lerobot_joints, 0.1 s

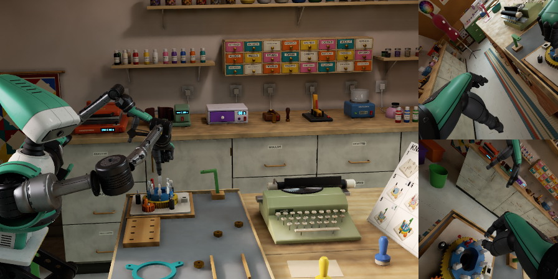R joints 113 7 -81 76 111 -65 -20, 479 181 139, -1 6 -100, 1 100 6, 0, tips 15 37 124, 16 57 126, 6 45 63, -10 43 56, -22 42 51. L joints 113 99 -63 115 94 -89 17, 418 431 200, 0 -1 -100, -100 0 0, 96, tips 15 12 123, 21 -106 124, 4 -106 125, -13 -107 122, -28 -104 102. Torso joints 167. Base. Camera 527 -1713 701, 7 97 -23, 100 -8 -2
{"right_j1.pos": 113.2, "right_j2.pos": 6.8, "right_j3.pos": -80.6, "right_j4.pos": 76.1, "right_j5.pos": 111.0, "right_j6.pos": -64.7, "right_j7.pos": -19.9, "right_grip.pos": 0, "right_thumb_x.pos": 14.7, "right_thumb_y.pos": 36.6, "right_thumb_z.pos": 124.0, "right_index_x.pos": 15.9, "right_index_y.pos": 56.9, "right_index_z.pos": 125.6, "right_middle_x.pos": 6.3, "right_middle_y.pos": 44.9, "right_middle_z.pos": 62.8, "right_ring_x.pos": -10.1, "right_ring_y.pos": 43.1, "right_ring_z.pos": 55.7, "right_little_x.pos": -21.9, "right_little_y.pos": 41.8, "right_little_z.pos": 51.1, "left_j1.pos": 112.9, "left_j2.pos": 99.0, "left_j3.pos": -62.8, "left_j4.pos": 114.8, "left_j5.pos": 94.3, "left_j6.pos": -88.6, "left_j7.pos": 17.1, "left_grip.pos": 100, "left_thumb_x.pos": 15.1, "left_thumb_y.pos": 12.0, "left_thumb_z.pos": 123.1, "left_index_x.pos": 21.1, "left_index_y.pos": -105.7, "left_index_z.pos": 124.2, "left_middle_x.pos": 4.0, "left_middle_y.pos": -106.2, "left_middle_z.pos": 125.3, "left_ring_x.pos": -12.5, "left_ring_y.pos": -106.9, "left_ring_z.pos": 121.6, "left_little_x.pos": -28.1, "left_little_y.pos": -104.4, "left_little_z.pos": 102.2, "t1.pos": 166.7, "forward.pos": 0.0, "left.pos": 0.0, "turn_left.pos": 0.0}

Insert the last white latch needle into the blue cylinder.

{"right_j1.pos": 112.7, "right_j2.pos": 7.0, "right_j3.pos": -80.9, "right_j4.pos": 76.8, "right_j5.pos": 110.6, "right_j6.pos": -64.1, "right_j7.pos": -19.7, "right_grip.pos": 0, "right_thumb_x.pos": 16.0, "right_thumb_y.pos": 49.4, "right_thumb_z.pos": 119.9, "right_index_x.pos": 18.7, "right_index_y.pos": 44.0, "right_index_z.pos": 120.2, "right_middle_x.pos": 6.2, "right_middle_y.pos": 44.9, "right_middle_z.pos": 62.8, "right_ring_x.pos": -10.2, "right_ring_y.pos": 43.3, "right_ring_z.pos": 55.5, "right_little_x.pos": -21.5, "right_little_y.pos": 41.8, "right_little_z.pos": 51.1, "left_j1.pos": 112.9, "left_j2.pos": 99.0, "left_j3.pos": -62.8, "left_j4.pos": 114.8, "left_j5.pos": 94.3, "left_j6.pos": -88.6, "left_j7.pos": 17.1, "left_grip.pos": 100, "left_thumb_x.pos": 15.1, "left_thumb_y.pos": 12.0, "left_thumb_z.pos": 123.1, "left_index_x.pos": 21.1, "left_index_y.pos": -105.7, "left_index_z.pos": 124.2, "left_middle_x.pos": 4.0, "left_middle_y.pos": -106.2, "left_middle_z.pos": 125.3, "left_ring_x.pos": -12.5, "left_ring_y.pos": -106.9, "left_ring_z.pos": 121.6, "left_little_x.pos": -28.1, "left_little_y.pos": -104.4, "left_little_z.pos": 102.2, "t1.pos": 166.7, "forward.pos": 0.0, "left.pos": 0.1, "turn_left.pos": 0.0}
